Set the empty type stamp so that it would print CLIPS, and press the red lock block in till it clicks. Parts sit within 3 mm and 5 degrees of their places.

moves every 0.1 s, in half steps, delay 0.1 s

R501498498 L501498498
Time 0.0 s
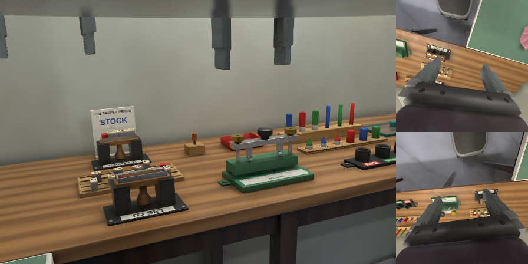C514 R521511380500600500410500456094e535388362 L453505366500600499410500457094e463389330

B502497499
B508488497
B516477494
B524466492
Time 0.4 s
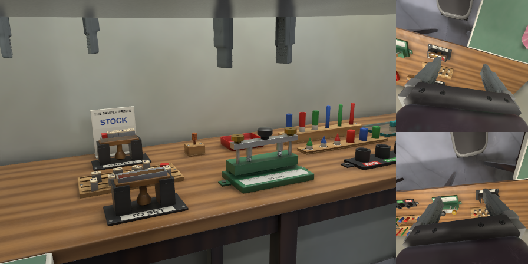C514 R524510384501600500410501457094e538388368 L456505370501600500409501458094e466389336

B529458490
B532453488
B534450487
B535451487
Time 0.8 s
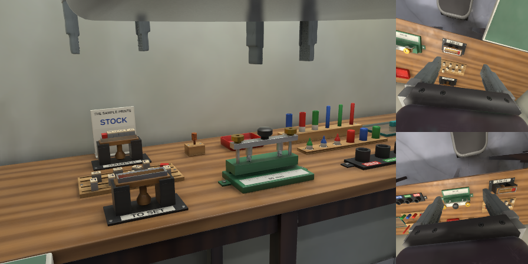C514 R540511407500600500408500461094e553388388 L472505396500600499408500461094e480389359

B532455489
B527460490
B521469492
B515480495
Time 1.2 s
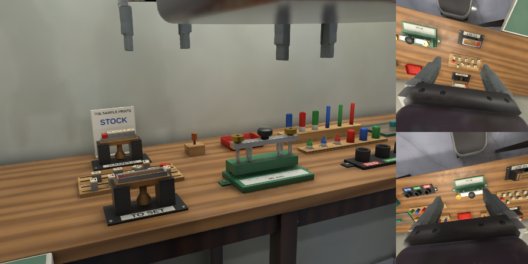C514 R555511425500600499407500463094e567388406 L487505416500600498407500464094e493388379

B507491498
hold
hold
hold
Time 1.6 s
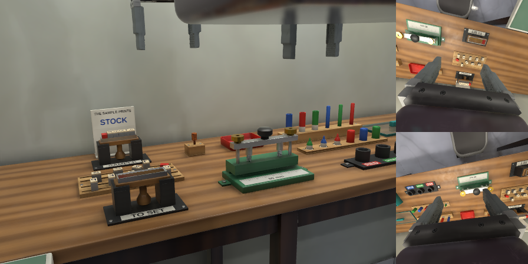C514 R556511426500600500407500464094e569388408 L487505418500600499407500464094e495388381

hold
hold
L489518511
L471538519
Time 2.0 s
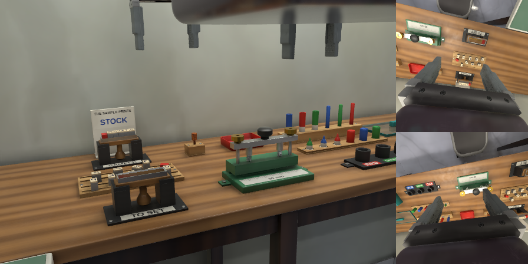C514 R557511427500600500407500464094e569388408 L487506419500600499407500464094e494390383

L453558527
L442574534502502501500
L441580538
L442580540
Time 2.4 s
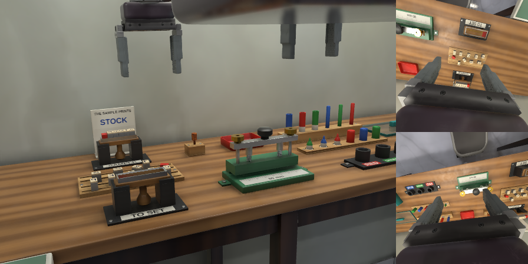C514 R556511427500600500407500464094e569388408 L475522427501600499406500465094e485403394

L442580540
L443578538
L441576538
L444572537503500503500
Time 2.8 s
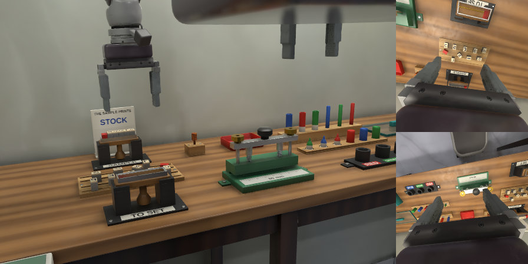C514 R556511427500600500407500464094e569388408 L463540436501600499406500465094e476422403

L458556527
L471536519
L486518508
L497504501
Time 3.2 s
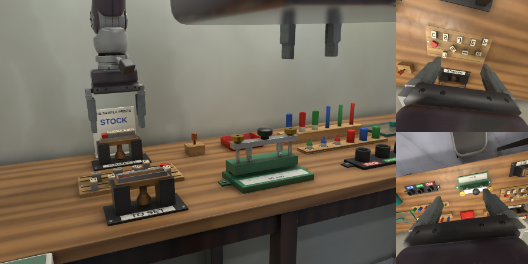C514 R556511427500600500407500464094e569388408 L456549441500600499406500465094e472433405

hold
hold
hold
hold
hold
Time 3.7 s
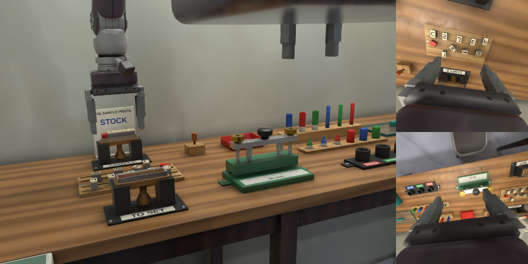C514 R556511427500600500407500464094e569388408 L456549441500600500406500465094e472433405

hold
hold
L501496496
hold
L501496498
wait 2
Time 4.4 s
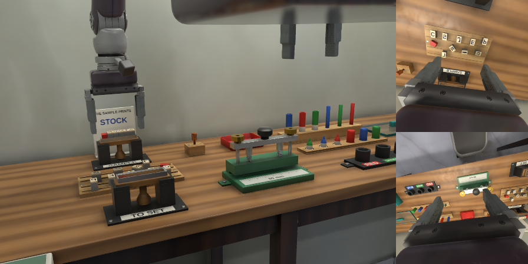C514 R556511427500600500407500464094e569388408 L456549441500600500406500465094e472433405

hold
L522506504500516500460
L544516512500530500460
L567530521500536500460
L583540525500536500486
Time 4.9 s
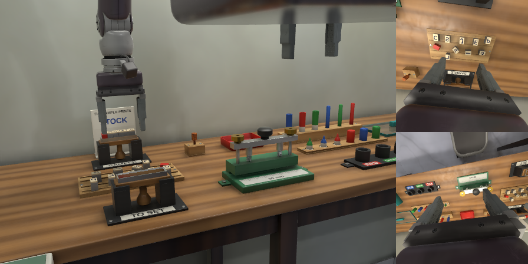C514 R556511427500600500407500464094e569388408 L462551443500600500402500479049e477436408

L583550525500534500500
L575554522503532499500
L550548514503522499500
L525538507501512498500
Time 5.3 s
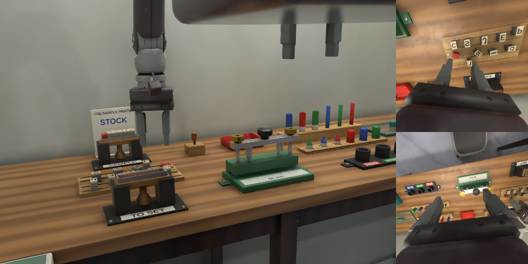C514 R556511427500600500407500464094e569388408 L479563448500600500400500504044e487447413

L510520502501506498500
L503504499502502501500
L501498498
hold
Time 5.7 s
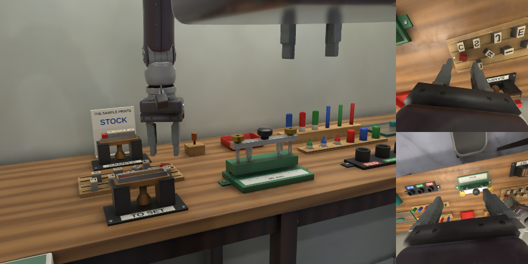C514 R556511427500600500407500464094e569388408 L481567449500600500400500508044e488449413

hold
hold
hold
L499504497500496500486
L497512497500494500500
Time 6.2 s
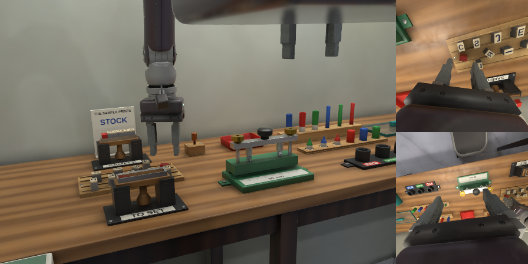C514 R556511427500600500407500464094e569388408 L481567449500600500400500508044e488450413

L497522497
L499530497
L501524498
L501514498
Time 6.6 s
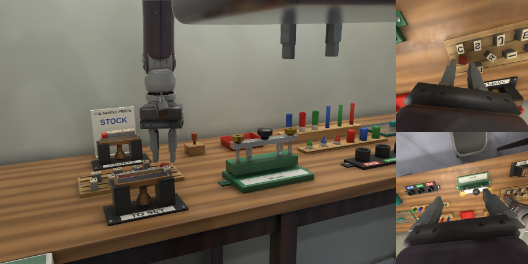C514 R556511427500600500407500464094e569388408 L480573448500600500400500505030e487455413

hold
hold
hold
hold
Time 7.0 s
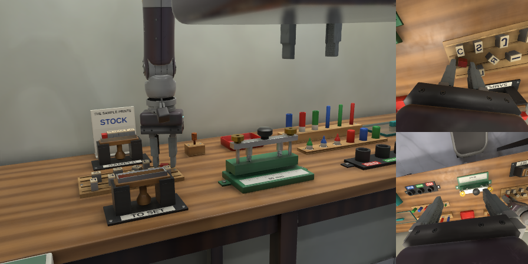C514 R556511427500600500407500464094e569388408 L480574448500600500400500506030e487456413

L501498498500500500470
hold
hold
hold
L504498501
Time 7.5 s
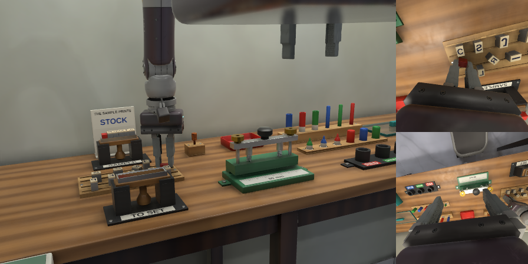C514 R556511427500600500407500464094e569388408 L480574448500600500400500506019e487456413

L512496509
L511496511
L507498505
L503500499
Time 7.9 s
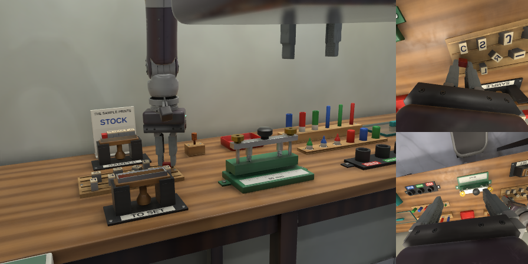C514 R556511427500600500407500464094e569388408 L482573450500600500400500506019e489457413

hold
hold
hold
hold
L501498498500500500525
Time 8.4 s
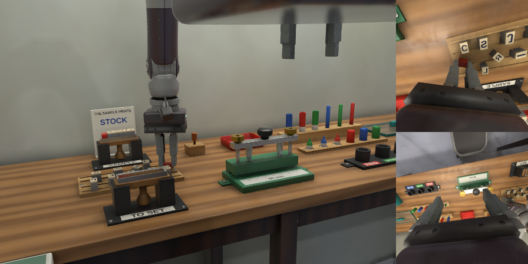C514 R556511427500600500407500464094e569388408 L482574450500600500400500506019e489457413

hold
hold
hold
L501488498
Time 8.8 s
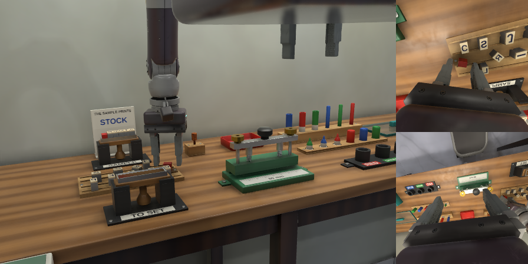C514 R556511427500600500407500464094e569388408 L482574450500600500400500506044e489457413

L501468498500502500500
L499462491500524500500
L498472482500560500500
L498486471500582500500
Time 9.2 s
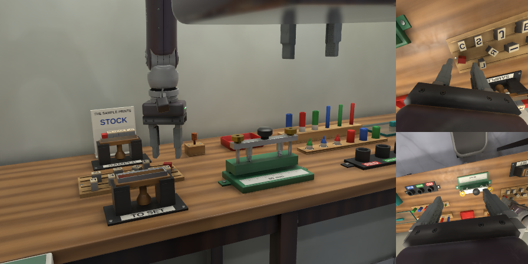C514 R556511427500600500407500464094e569388408 L482568448500600500404500527044e488450413

L496490464500590500500
L495494462499588502500
L494496464499586502500
L496498471500574500500
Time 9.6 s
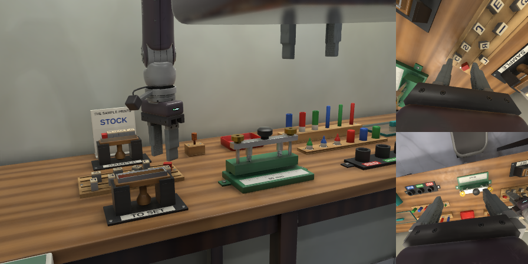C514 R556511427500600500407500464094e569388408 L481566441500600500441500581044e486445411

L498500478500556500500
L500502487499532502500
L500500494
L501498498500504500500
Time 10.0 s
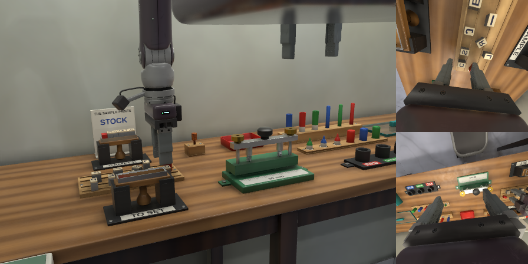C514 R556511427500600500407500464094e569388408 L480567438500600500466500594044e486445411

hold
L501498498
L501498498500498500500
hold
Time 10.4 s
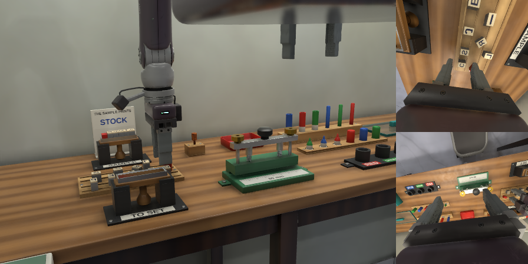C514 R556511427500600500407500464094e569388408 L480567438500600500466500594044e486445411

hold
L501506498500498500486
L499514497
L498522499
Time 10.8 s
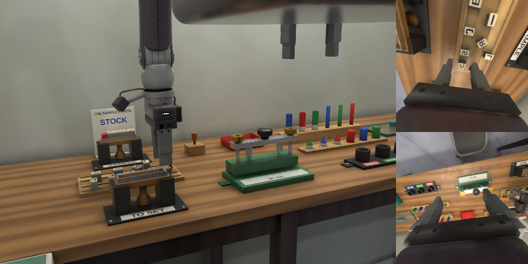C514 R556511427500600500407500464094e569388408 L480568438500600500465500594030e486446411

L500526500
L501522498
L501514498
hold
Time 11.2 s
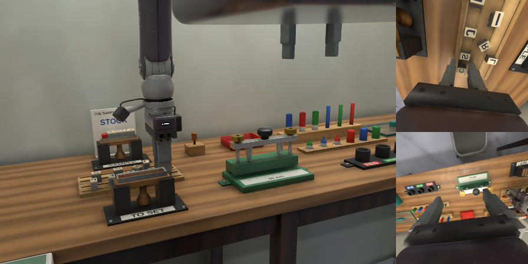C514 R556511427500600500407500464094e569388408 L480574438500600500465500594030e486451411

hold
hold
hold
L501498498500500500470
hold
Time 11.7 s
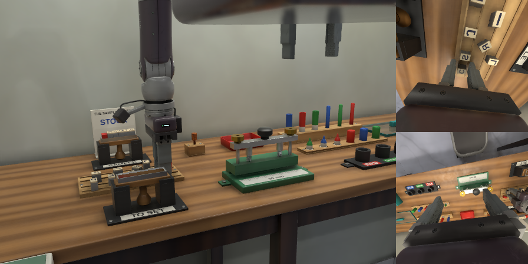C514 R556511427500600500407500464094e569388408 L480573438500600500465500594019e486451411

L501500496
hold
L501496498
L501474496
L502450490
L501432468
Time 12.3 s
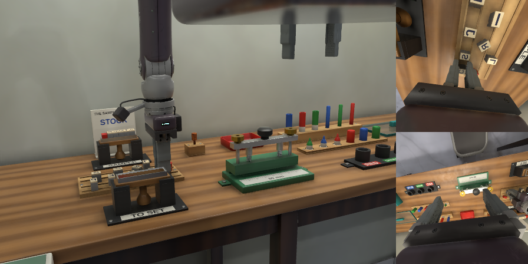C514 R556511427500600500407500464094e569388408 L480570438500600500465500594019e486446411

L501422445
L501432423
L502450409
L502470403
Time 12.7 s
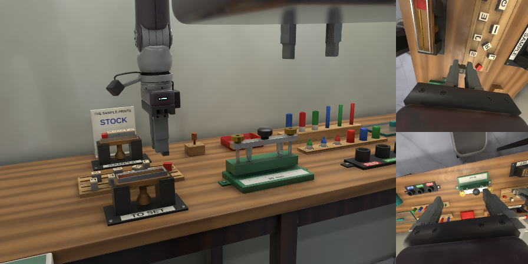C514 R556511427500600500407500464094e569388408 L480555425500600501465499594019e484429405

Re500500500 L502488404e483476483
L501506428e482500496
Re499500502 L502518456e485516507
L501514479
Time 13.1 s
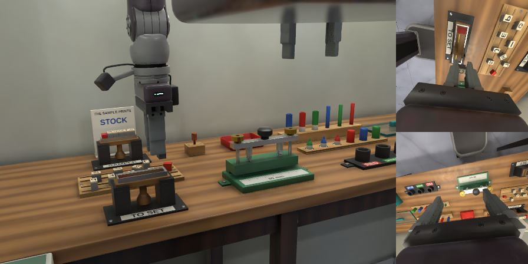C514 R556511427500600500407500464094e569388408 L480554408500600500465500594019e480427403

hold
hold
hold
hold
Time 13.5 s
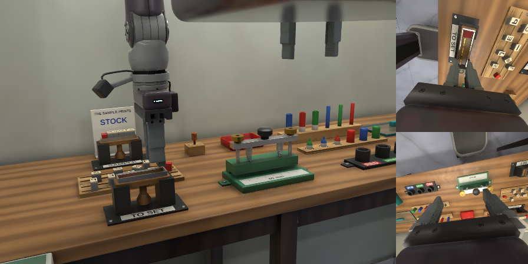C514 R556511427500600500407500464094e569388408 L480555406500600500465500594019e480428404

hold
hold
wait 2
L499500497
L494502498500502500500
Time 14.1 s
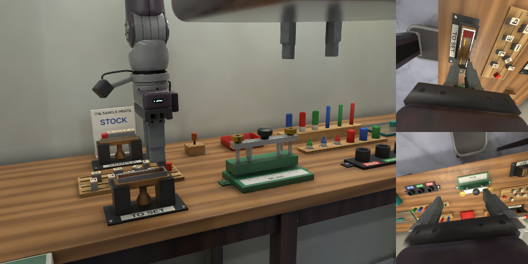C514 R556511427500600500407500464094e569388408 L480555406500600500465500594019e480428404

L496506499
L498508499
L500510500
L501510498
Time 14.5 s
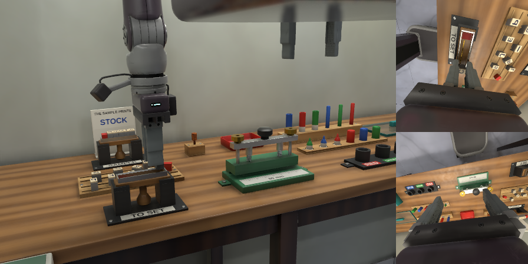C514 R556511427500600500407500464094e569388408 L479558407500600500466500594019e479430404

L503508497
L503506499
L502506501
L503508499
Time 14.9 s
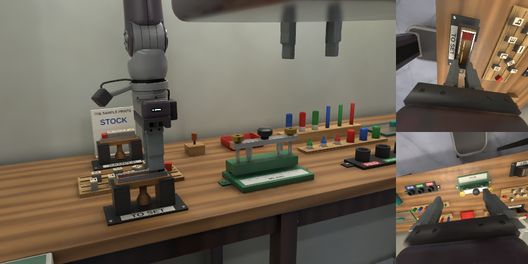C514 R556511427500600500407500464094e569388408 L479560407500600500466500594019e479432404

L501508498
L501498498
hold
hold
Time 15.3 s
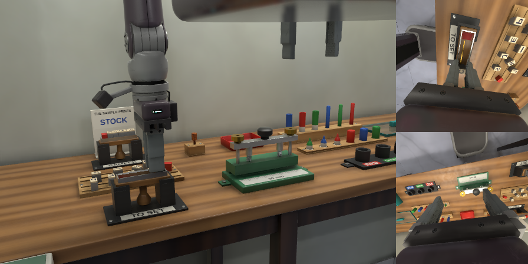C514 R556511427500600500407500464094e569388408 L479560407500600500466500594019e479432405

hold
hold
hold
L501498498500500500525
hold
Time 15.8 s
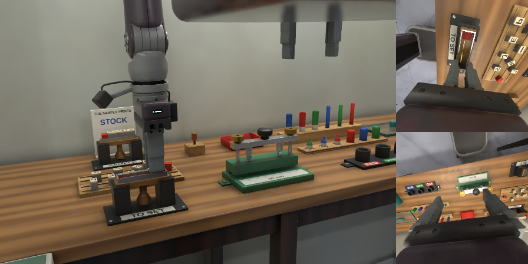C514 R556511427500600500407500464094e569388408 L479560407500600500466500594036e479432405

hold
hold
hold
L498486506
L496470518
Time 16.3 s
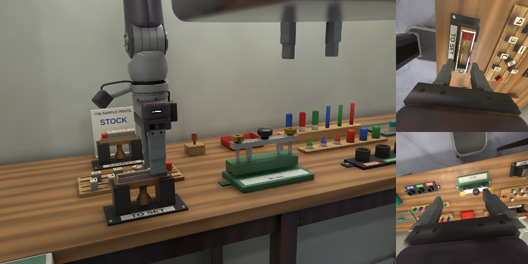C514 R556511427500600500407500464094e569388408 L479559407500600500466500594044e479431404

L491466546
L485476575
L482490587500500500500
L480502593
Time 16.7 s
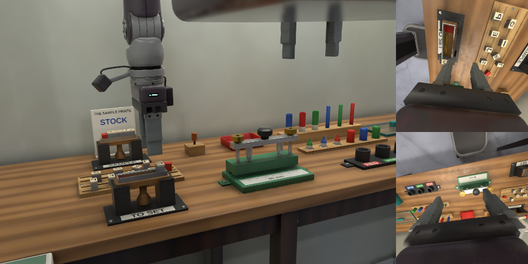C514 R556511427500600500407500464094e569388408 L476554422500600500466501594044e481429406

L481512591
L481520591502498501500
L481530585
L481538578
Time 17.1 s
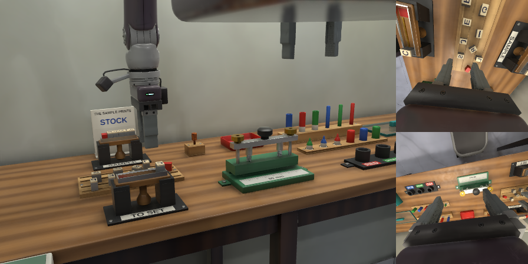C514 R556511427500600500407500464094e569388408 L472559442500600499465501594044e481440410

L487540557
L495536530
L498524512
L499508502
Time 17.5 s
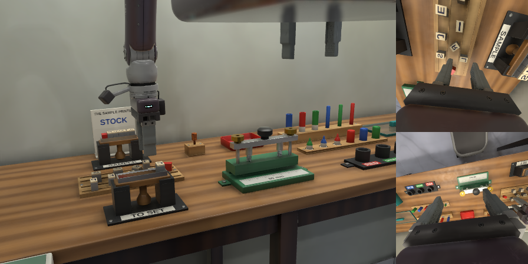C514 R556511427500600500407500464094e569388408 L470567451500600499465501594044e481452412

hold
hold
hold
hold
hold
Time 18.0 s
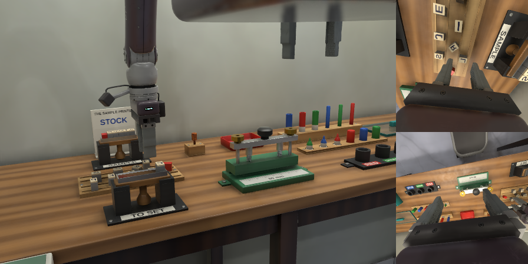C514 R556511427500600500407500464094e569388408 L470567451500600500465500594044e481452412

L502506501500502500486
L504514501
L503522499499502502500
L501526498
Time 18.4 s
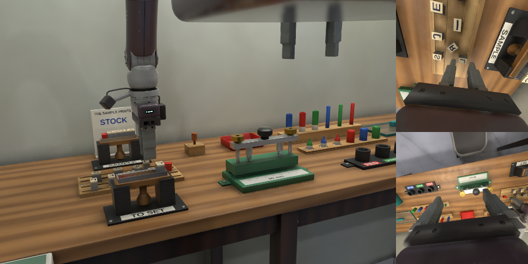C514 R556511427500600500407500464094e569388408 L470570451500600500466500594030e481455412

L501522498
L500512500
L501504498
L501500498
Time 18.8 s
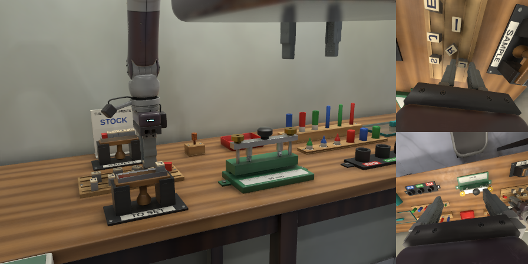C514 R556511427500600500407500464094e569388408 L470574451499600499467500594030e482459412

hold
hold
L501498498500500500470
hold
hold
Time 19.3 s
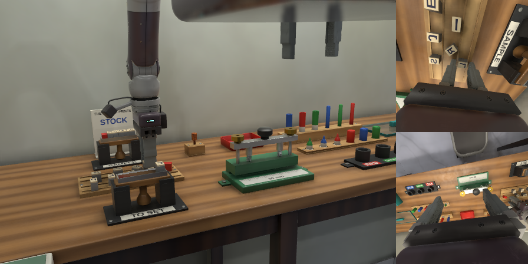C514 R556511427500600500407500464094e569388408 L470574451499600499467500594019e482459412

hold
L501494498
L501474496
L502452490500494500500
L504440472501468498500
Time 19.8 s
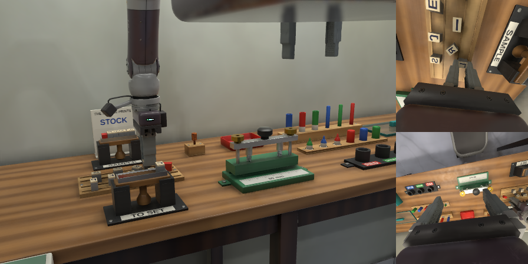C514 R556511427500600500407500464094e569388408 L470570451499600500466500594019e481453412

L506442455501438498500
L507452452498414499500
L507464452498402499500
L509472448499398497500
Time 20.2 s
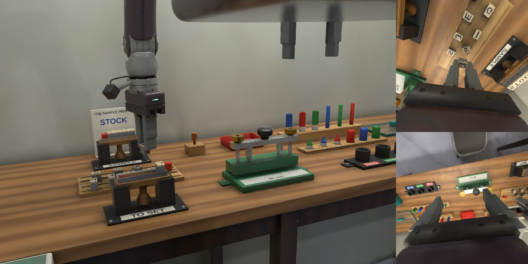C514 R556511427500600500407500464094e569388408 L471559442499600500424499565019e481438410

L508476445499398497500
L507480443499396497500
L508482443500398500500
L509484441500398500500
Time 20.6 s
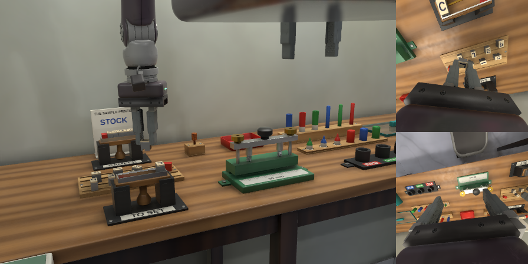C514 R556511427500600500407500464094e569388408 L473554430500600500400500493019e480430406

L509486441499396497500
L508490443499396497500
L507492447500398500500
L506496449500398500500
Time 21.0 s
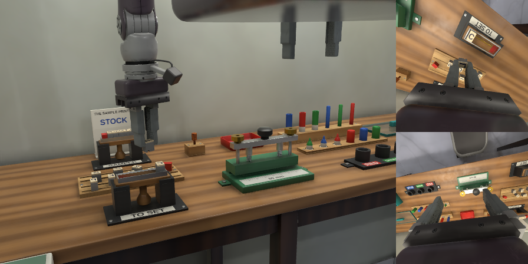C514 R556511427500600500407500464094e569388408 L474552418500600500435500424019e479425403

L507498452501398498500
L505500459500400500500
L504504465500406500500
L504508472501432498500
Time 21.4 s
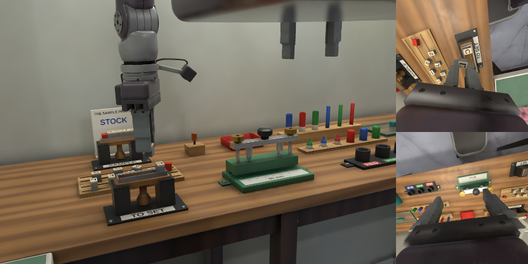C514 R556511427500600500407500464094e569388408 L475552409500600500506500400019e478425399

L505510476501458498500
L503508486500480500500
hold
hold
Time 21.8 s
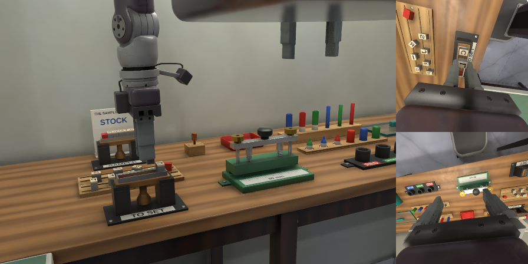C514 R556511427500600500407500464094e569388408 L476554405500600500534500406019e479427396

L502498501500500500500
hold
hold
hold
